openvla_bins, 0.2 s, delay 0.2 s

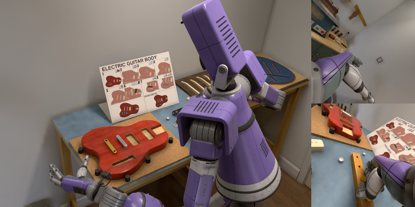R 211 61 1928, -5 82 58, -100 -6 1, 16, tips 18 26 106, 17 69 108, 6 44 74, -10 40 66. L -291 200 1198, -32 -57 76, 95 -25 21, 96, tips 15 12 123, 21 -106 124, 4 -106 125, -13 -107 122. Base. Camera 1181, 5 -81 -58

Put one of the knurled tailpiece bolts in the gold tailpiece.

128 128 128 128 128 128 22 128 132 128 128 124 128 128 128 128 128 128 128 128 128 128 128 128 128 255 128 128 128 128 128 128 128 128 128 128 128 128 128 128 128
